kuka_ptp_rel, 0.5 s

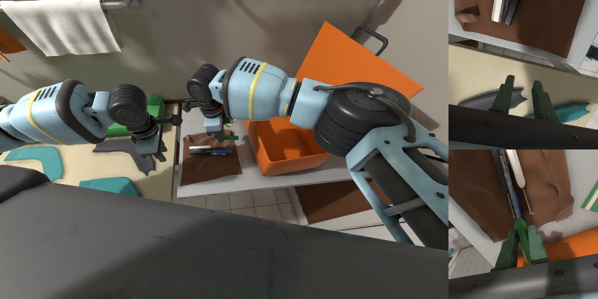R joints 112 -9 -97 64 86 -92 -24, 504 76 880, 1 -17 -99, 99 13 -1, 17. L joints 97 60 -81 126 78 -89 -8, 403 259 873, 1 0 -100, -96 -29 0, 29. Torso joints 415. Base. Head 9 57. Camera 178 11 1308, 53 9 -84, 16 -99 0

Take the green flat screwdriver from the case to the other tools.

R: PTP_REL {A1 -2.91, A2 -3.37, A3 -3.16, A4 -4.62, A5 -1.35, A6 3.65, A7 -3.74}
R: GRIP(7.9)
L: PTP_REL {A1 0.08, A2 0.07, A3 0.06, A4 0.07, A5 0.07, A6 -0.04, A7 -0.01}
